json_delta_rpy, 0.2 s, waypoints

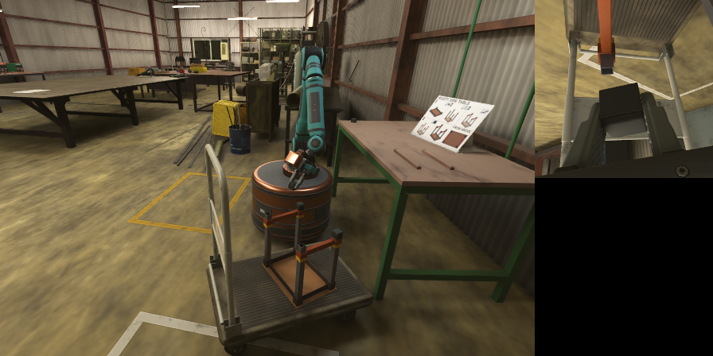R -47 -647 643, -50 -41 -76, 69 -72 -7, 33. Base. Camera -163 -1858 1214, -1 91 -40, 100 1 1

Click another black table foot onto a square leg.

{"arm": {"position": {"x": -55.9, "y": -26.5, "z": -25.9}, "rotation": {"roll": 0.9, "pitch": -2.7, "yaw": -6.5}, "grip": 0.00}}
